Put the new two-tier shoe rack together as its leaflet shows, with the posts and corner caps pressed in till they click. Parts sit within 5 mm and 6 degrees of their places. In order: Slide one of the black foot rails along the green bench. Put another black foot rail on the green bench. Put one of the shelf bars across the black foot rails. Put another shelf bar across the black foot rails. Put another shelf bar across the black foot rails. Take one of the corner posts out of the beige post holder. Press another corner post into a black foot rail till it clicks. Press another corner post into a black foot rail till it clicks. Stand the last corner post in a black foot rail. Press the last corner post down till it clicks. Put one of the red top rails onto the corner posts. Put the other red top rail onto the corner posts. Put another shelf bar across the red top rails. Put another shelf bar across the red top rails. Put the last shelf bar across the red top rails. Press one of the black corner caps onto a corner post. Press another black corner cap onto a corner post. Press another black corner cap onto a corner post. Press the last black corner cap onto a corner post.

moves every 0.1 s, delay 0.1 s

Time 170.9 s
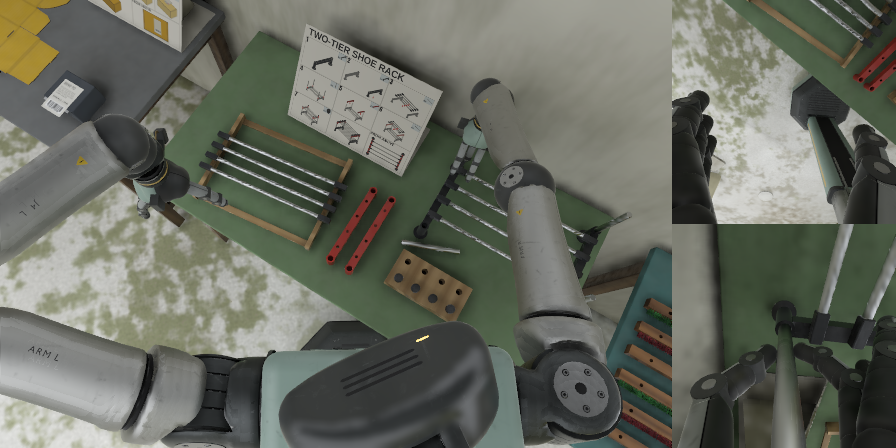C573 R590781389498600499465498406014t500484644i523587642m500516646r477577645e581680319 L422701323500600500600500501126t500576645i523426647m500426647r477426647e389604260

R501512495t500492500i500509494m500508500r500515492
R501514495r500516490
R500516494t500495500i500514489m500503500r500515490
R501500498500500500500i500509492r500510493
Ri500507494r500507495
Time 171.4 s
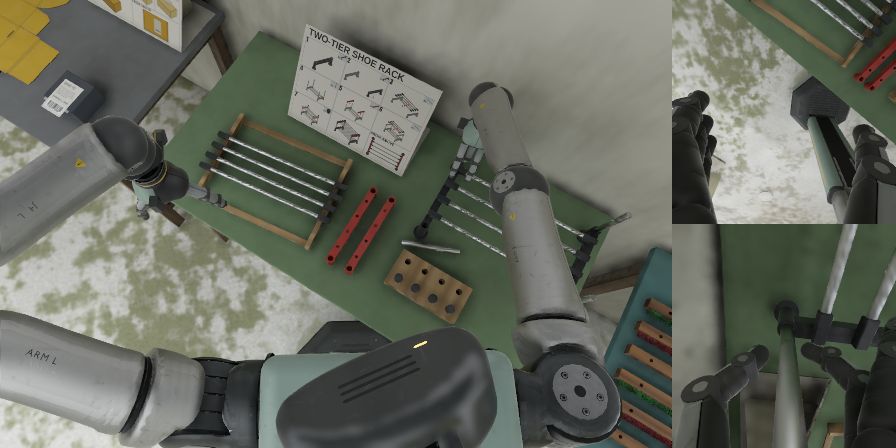C573 R590781390499600500465500406030t500476644i523595636m500524646r477597634e580681318 L422701323500600500600500501126t500576645i523426647m500426647r477426647e389604261

Ri500506495
R501501496i500506495r500502498
Ri500506495
Ri500503497
Rr500503498
